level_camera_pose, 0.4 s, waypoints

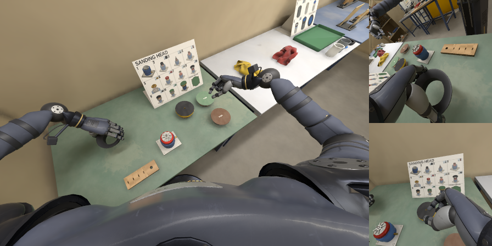R 135 447 409, -67 68 -29, -39 0 92, 5, tips 16 33 125, 16 62 125, 7 44 75, -10 40 66, -21 39 60. L -374 573 237, -1 100 0, -100 -1 3, 96, tips 15 16 121, 21 -112 120, 3 -103 125, -13 -104 122, -28 -102 104. Base. Camera 689, 0 87 49, 100 0 0
R534612352433568471461500592005t500500500i500500500m500500500r500500500l500500500 L406643309499600500400499503096t500500500i500500500m500500500r500500500l500500500 B500500500

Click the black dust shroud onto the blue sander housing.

Ri500500501r500501499 L431639310499600500400499503093t496480503i499517505m501513501r500505501
